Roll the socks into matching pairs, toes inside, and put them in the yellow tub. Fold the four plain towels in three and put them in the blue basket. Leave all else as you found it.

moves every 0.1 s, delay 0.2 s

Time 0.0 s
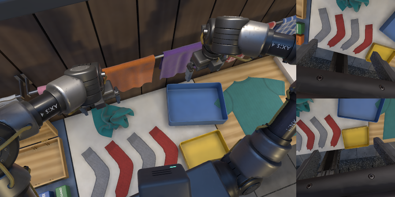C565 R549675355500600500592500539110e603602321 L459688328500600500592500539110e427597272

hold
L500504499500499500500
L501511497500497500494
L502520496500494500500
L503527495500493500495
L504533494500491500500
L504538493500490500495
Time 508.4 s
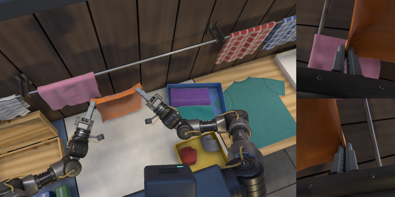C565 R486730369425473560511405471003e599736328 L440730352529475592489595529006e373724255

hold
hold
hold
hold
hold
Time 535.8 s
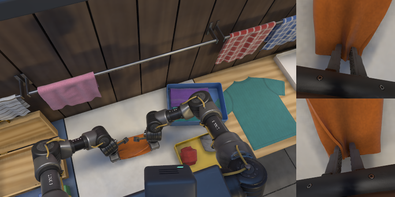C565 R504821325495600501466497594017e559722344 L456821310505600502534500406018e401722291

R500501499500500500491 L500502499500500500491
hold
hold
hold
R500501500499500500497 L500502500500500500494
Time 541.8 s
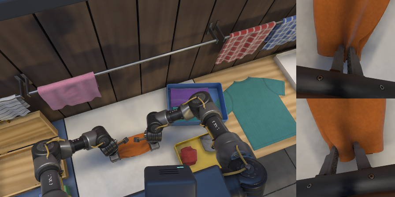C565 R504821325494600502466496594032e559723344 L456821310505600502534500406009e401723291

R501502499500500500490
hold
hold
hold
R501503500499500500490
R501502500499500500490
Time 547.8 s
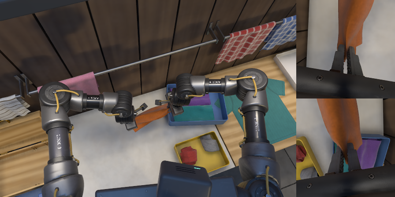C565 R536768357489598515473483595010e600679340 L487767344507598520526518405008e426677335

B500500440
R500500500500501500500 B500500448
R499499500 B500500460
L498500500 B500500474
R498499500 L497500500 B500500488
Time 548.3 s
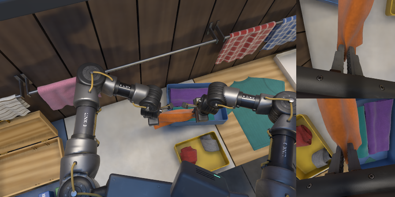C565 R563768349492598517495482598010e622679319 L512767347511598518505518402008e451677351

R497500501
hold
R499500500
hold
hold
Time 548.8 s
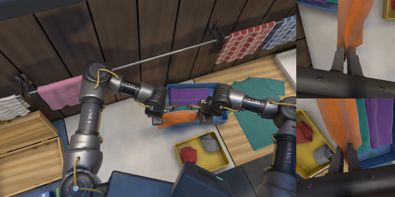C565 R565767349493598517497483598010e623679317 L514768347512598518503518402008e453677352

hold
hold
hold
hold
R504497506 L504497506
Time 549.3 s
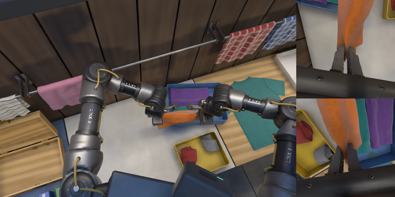C565 R565767348493598517497482598010e623679317 L514767347511598518503518402008e453677352

R509494513501500500500 L509494513501500500500
R514490521502501499500 L514490521502500500500
R518488527503501499500 L518488526503500500500
R522485533503501498500 L522484532503500500500
R524483536504501498500 L524483535503500500500
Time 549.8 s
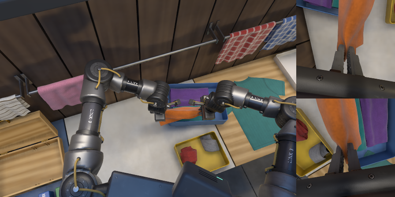C565 R568765354494598519497481598010e624678316 L518765353511597519503519402008e455675352

R525482538504501498500 L525482537504500500500
R526481539504500498500 L526482539504500500500e525485497
R526482539504500498500e498486501 L526481539504500500500
R525482537504500499500e496487502 L525482537504500500500
R523483535504501499500e494489503 L523483534504500500500
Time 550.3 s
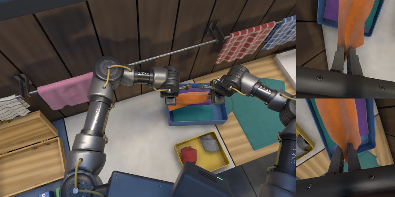C565 R581757373497597524496476597010e625672316 L530757371511596524504524403008e465670352

R520486530504501499500e492492504 L520486530503500500500
R516489524 L516489524503500500500
R512491518502500499500 L511491518
R506495510502500499500 L506495510
hold
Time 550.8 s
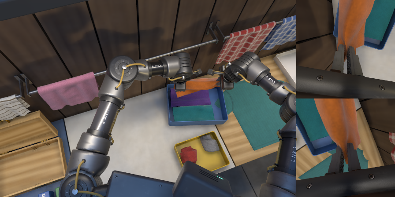C565 R591750388498596528497472596010e622667317 L541749386511595528504528404008e477665349

R500499500
hold
hold
R500501500e500501500 L500501500501500500500e498504500
R500504500e500505500 L500504500
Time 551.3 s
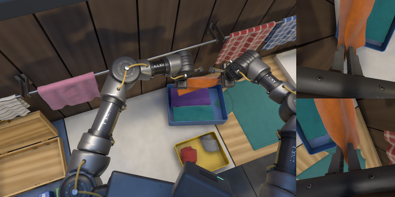C565 R592749389499596529496471595010e622667318 L542749388511595529504529404008e479664348

R500509500e500510500 L500510500e499511500
R500515500e500516500 L500515500e500516500
R500523500e500523500 L500523499e500523500
R500527500e500526500 L500526500e500526500
R500531500e500529500 L500530500e500529500
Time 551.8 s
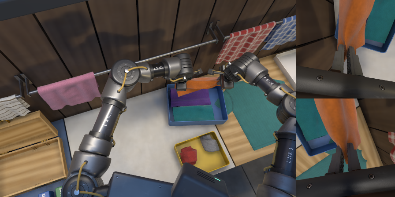C565 R592754389499596529496471596010e621670318 L542754387511595530504529404008e479669349

R500530500e500529500 L500530500e500529500
R500526500e500527500 L500527500e500526500
R500523500e500525500 L500524500e500524500
R500523499e500524500 L500523499e500523500
R500523500e500523500 L500522500e499523500
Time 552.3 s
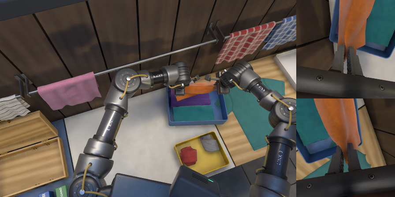C565 R592768390499596529496471596010e621684318 L542768388511595530504529404008e479682349

R500523500e500523500 L500522500e499523500
R500524500e500524500 L499524500e499524500
R500524500e500525500 L500524500e500524500
R500523500e500525500 L500524500e500524500
R500522500e500524500 L500523500e500523500
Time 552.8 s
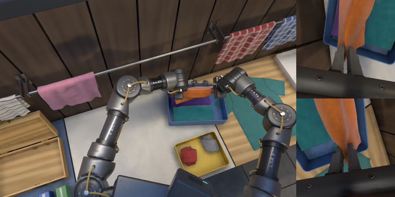C565 R592780390499596529496471596010e621696318 L541780387511595530504529404008e479695349

R500522500e500523500 L500522500e499522500
R500522500e500522500 L500521500e499522500
R500520499e500522500 L500520499e499521500
R500515499e501518499 L500516500e499518500
R500509500e500511500 L500509500
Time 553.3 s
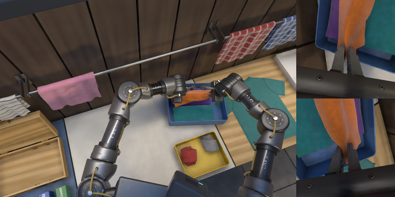C565 R592792390499596529496471596010e621708318 L542792388511595530504529404008e479706349

Re500505500
hold
hold
hold
hold
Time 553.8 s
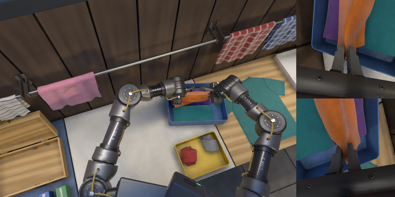C565 R592795390499596529496471596010e621713318 L542795387511595530504529404008e479711349

R500499503501500500500 L499498504501500500500
R500498506502500500500 L499495509502500500500
R500497510503500500500 L499492514504500500500
R500497513503500500500 L500491516505500500500
R500497514503500500500 L500492518505500500500
R500498513503500500500 L499494518505500500500
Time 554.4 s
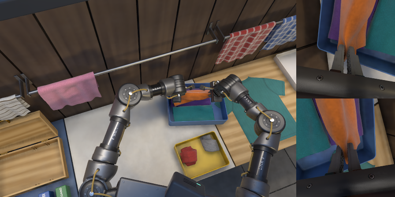C565 R592794393499595532496468595010e620713319 L541792392511594533504533406008e479710348

R500500511503500500500 L498497517505500500500
R500502510503500500500 L499499517505500501500
R499504510503500500500 L499502517505500501500
R499505510503500500500 L500503517505500500500
R500507509503500500500 L499504516505500500500
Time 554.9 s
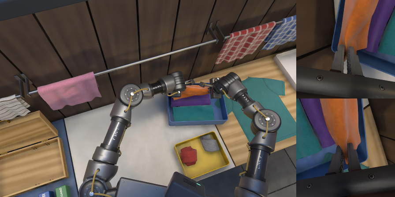C565 R592794398499594535496465593010e618714320 L541791400511591540504540408008e481710348

R500507508503500500500 L499503514505500500500
R500505507 L499503511504500500500
R500503505502500500500 L499502509503500500500
R500502503
R500501501 L499500502
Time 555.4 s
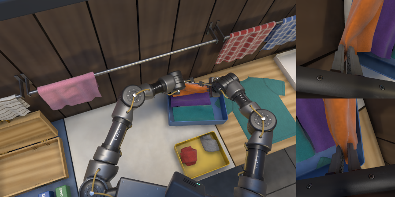C565 R592797403498592539496461592010e615717321 L541793408511588546503546411008e483713348

hold
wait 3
R500503500 L499504500
R500506500 L500509500
R500508501 L500512500
R501509501 L500513499
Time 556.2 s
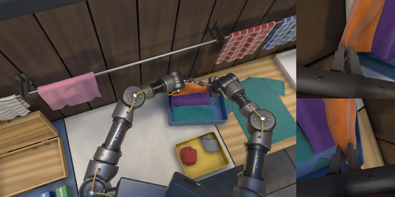C565 R592798403498592539496461592010e615718321 L541794408511588547503547412008e483714348

R500508500500500500500 L500511497
R500507498 L500509494499500500500
R500506496499500500500 L500507491498500500500
R501506495498500500500 L500507487497500500500e499499500
R501506495497500500500 L500507486496500500500
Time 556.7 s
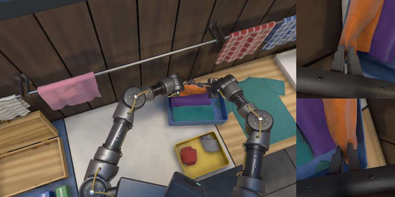C565 R592802403498592539496461592010e614720321 L541799407511588546503546411008e483717348

R500507494497500499500 L500507486495500500500
R500508493496500499500 L500509486495499500500
R500508493496500500500 L501510487494500500500
R500508493496500500500 L501511487493500500500
R500508493496500500500 L501511488493500500500
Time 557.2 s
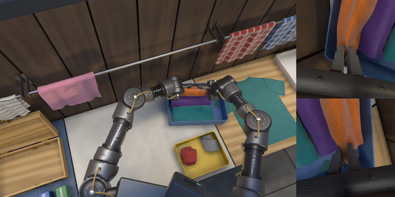C565 R592805400499594534496466594010e613722322 L541803401510591540504540408008e482718348

R500507493496500500500 L500509489494500500500
R500505494 L500508491495500499500
R500503497498500500500
hold
L500499499499500500500
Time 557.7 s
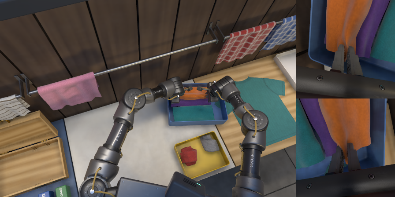C565 R592809397499596528496472596010e611724322 L541808395511595530504530405008e483721348

hold
hold
R500499497 L500500497
R501499495499500500500 L500500495499500500500
R501499492 L501500491498500500500
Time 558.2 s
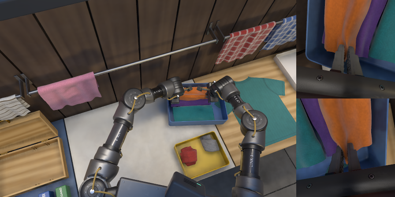C565 R592809397498596527496473596010e611724322 L541808395511595529504529404008e483721348

R501500489498500500500 L501500489498500500500
R501500487497500499500 L501500486498500500500
R501499486497500499500 L500500485497500500500
R501499485497500500500 L501499483497500500500
R502499484497500500500 L501499482497500500500
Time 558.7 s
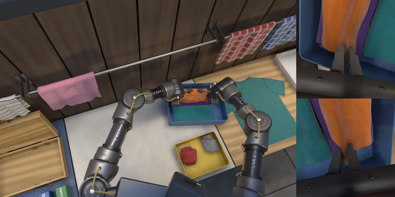C565 R592809392499597525495475597010e615723321 L542808389511596527504526404008e481721348

R502499484497500500500 L502499481497500500500
R501499485497500500500 L501500482496500500500
R501499485497500500500 L501500483496500500500
R501499485497500500500 L501500484497500500500
R501500487 L501500485497500500500
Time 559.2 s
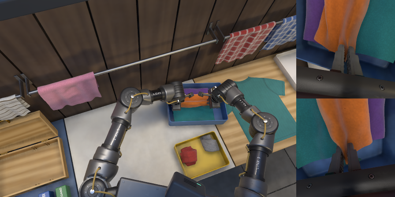C565 R593809384499598521496479598010e620722318 L543808381511597522504521402008e480721349

R501500488498500500500e505495498 L501500487e500497501
R501500490498500500500 L501499490498500500500
R501499493498500500500 L501499492498500500500
R500500496 L500500495
hold
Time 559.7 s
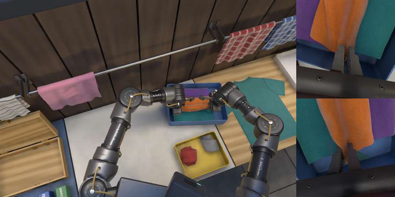C565 R594809379499598518496482598010e623720317 L543808375511598519504518402008e479720349

R500500499
hold
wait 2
R500496500 L500496499
R500491499 L500492499
R500486499 L499487499
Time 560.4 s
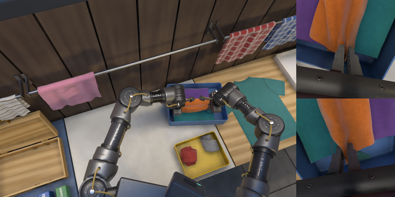C565 R594809378499598517496483598010e624720317 L543808374511598517504517402008e479720349

R500483499 L499484498
R500481499 L500481499
R500481498 L500481499
R500480499 L500481500
R500480499 L500480500501500500500
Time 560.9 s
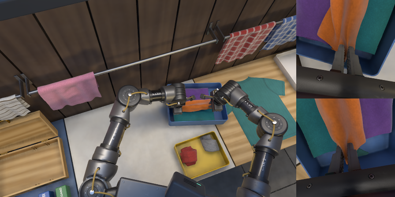C565 R594802378499598517496483598010e625716316 L543802373512598517504517402008e479716349

R500479499501500500500 L500479501
R500477499e502480497 L500478501501500500500
R500478499501500500500e502477496 L500479502501500500500e499479498
R500479499501500499500e501480496 L499481501502500500500e501475497
R500483499501500500500 L499484501
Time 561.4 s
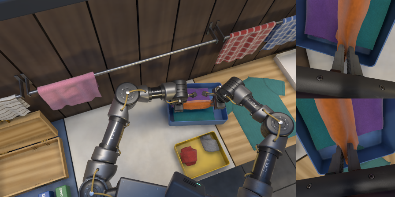C565 R594791377499598519496481598010e626707315 L543791374512598519504518402008e478708349

R500487500501500500500 L500487500
R500493501 L500493501
hold
L499500500
hold
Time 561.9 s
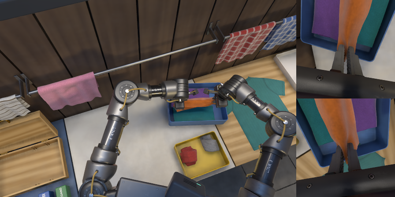C565 R594784377499598520496480598010e627703314 L543784374512597521504520402008e478702348

R500499499501500500500
hold
hold
hold
L500500500
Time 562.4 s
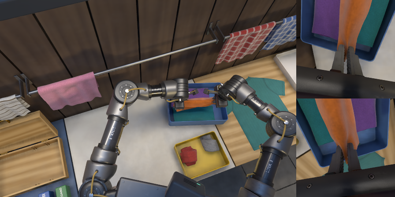C565 R594784377499598521496479598010e627703314 L543784374512597520504520402008e477702348

R500500500
hold
hold
hold
R500498500 L500498500
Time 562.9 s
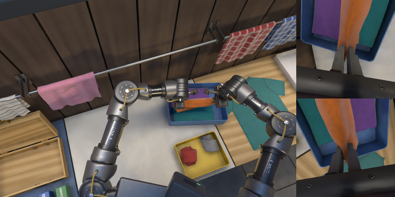C565 R594784377499598521496479598010e627703314 L543784374512597520504520402008e478702348

R500493500e499493500 L500493500e501492499
R500487500e499486500 L500487500501500500500e501486499
R499481499e499481500 L499480499e500481500
R499475499e500478500 L499475499e500478500
R500475500e500477500 L500475500e500477500
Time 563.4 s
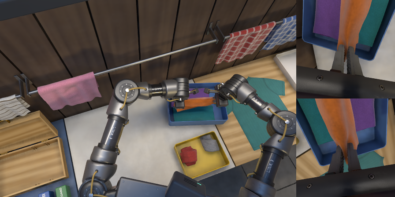C565 R594782377499598521496479598010e627700314 L543782374512597521504520402008e478699348

R501476500e500477500 L500476500e501477500
R500478500e500478500 L500478500e501478500
R500477500e500478500 L500478500e501478500
R500477500e500478500 L499477500e501478500
R500478499e500479500 L499478500e501478500
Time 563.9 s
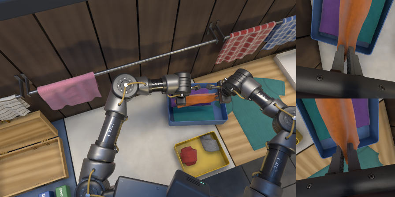C565 R594770377499598521496479598010e627689313 L543770374512597521504521402008e478688347

R500480499e500479500 L500480500e501479500
R500479500e500479500 L500479500e501479500
R500479500e499479501 L500479500e501480500
R500479500e499479500 L500478500e500479500
R500480500e500480500 L499480499e501480500
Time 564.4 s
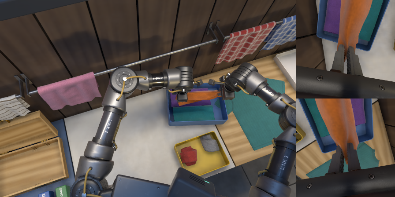C565 R594759377499598521496479598010e627678313 L543759374512597521504521402008e478677347

R500480500e500481500 L499481499e501481500
R500482499e500482501 L500483500e501482500
R500480500e500480500 L500480500e501480500
R500479500e500479500 L500478500e501479500
R500479500e500480500 L499479499e500480500
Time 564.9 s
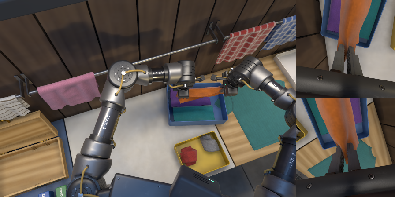C565 R594748377499598521496479598010e627666313 L543748374512597521504521402008e478665347

R500481499e500481500 L499481500e501481500
R500483500e500483501 L500484500e501483500
R500488500e500485501 L500488500e501486501
R500494500 L500494500
hold
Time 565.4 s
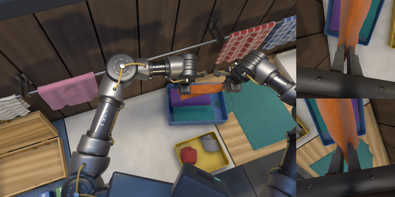C565 R594740377499598521496479598010e627659313 L543740374512597521504521402008e478657347

hold
hold
hold
hold
R494505494500501500500 L494505495500501500500
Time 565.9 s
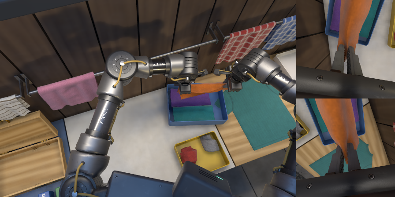C565 R594738377499598521496479598010e627657314 L543738374512597521504521402008e478656348

R488512488501502501500 L488512491500502500500
R481520481501503502500 L481520487500503500500
R476525476501503503500 L476525483501504500500
R471530471501504503500 L472530480501505500500
R469533468501504504500 L469533478501505501500
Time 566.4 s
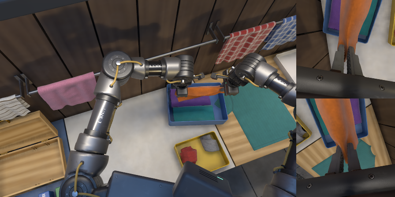C565 R588744372498598522499478598010e629661313 L538744370512597521501521402008e470660350

R467534467501504504500 L468534477501505501500
R468534467501505504500 L468534477501505500500e474521504
R470532469501505504500 L470532478501505500500e475518502
R473529472501504504500 L473528481501505500500
R478523477501503503500 L479523484500504500500
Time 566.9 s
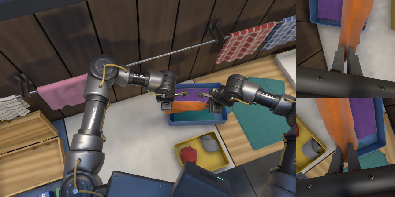C565 R574759358494597524506477597010e629672314 L524759361513597522494523403008e459668352

R484517483501502502500 L484517488500503500500
R492509491 L491509493
R497503496500501501500
L500500500
hold
